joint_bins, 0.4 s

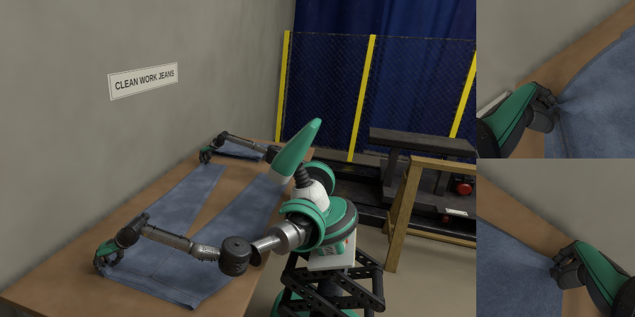R joints 120 39 -85 38 83 -60 4, 806 -418 815, 3 0 -100, 99 -10 3, 0, tips 18 45 121, 21 61 125, 4 59 125, -13 55 122, -27 56 110. L joints 121 64 -87 60 86 -59 4, 715 525 814, 5 0 -100, -99 -14 -5, 1, tips 17 -48 117, 20 -62 123, 4 -66 123, -13 -68 122, -28 -69 109. Torso joints 54. Base. Camera 14 1230 1620, 31 -87 -39, -94 -35 4

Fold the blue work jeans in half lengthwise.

128 128 128 128 128 128 128 0 128 128 128 128 128 128 128 128 128 128 128 128 128 128 128 128 132 128 135 127 128 131 71 126 146 133 129 119 131 128 125 130 128 125 128 128 125 128 128 128 128 128
